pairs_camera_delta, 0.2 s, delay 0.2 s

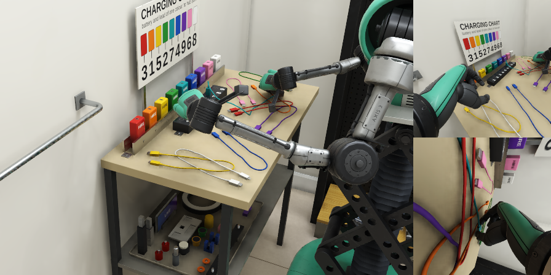R 252 -161 1772, 44 24 86, -80 -33 50, 10, tips 14 29 124, 15 64 125, 6 44 74, -10 40 66, -21 39 60. L -11 -55 1263, 17 40 90, 52 75 -42, 14, tips 15 -26 125, 15 -67 125, 6 -44 75, -10 -40 66, -22 -39 59. Base. Camera 744, 4 -87 -50

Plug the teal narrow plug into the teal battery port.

R: position x=+0 y=+5 z=+2 rotation rx=-0.2 ry=-0.1 rz=-0.1 grip=-2 thumb thumb_x=+2 thumb_y=+2 thumb_z=+0 index index_x=+0 index_y=-2 index_z=+0 middle middle_x=+0 middle_y=+0 middle_z=+0 ring ring_x=+0 ring_y=+0 ring_z=+0 little little_x=+0 little_y=+0 little_z=+0 | L: position x=+0 y=+0 z=+0 grip=+1 thumb thumb_x=+0 thumb_y=+1 thumb_z=-1 index index_x=+0 index_y=+0 index_z=+0 middle middle_x=+0 middle_y=+0 middle_z=+0 ring ring_x=+0 ring_y=-1 ring_z=+0 little little_x=+0 little_y=+0 little_z=+0 | base forward=+0 left=+0 turn_left=+0.0
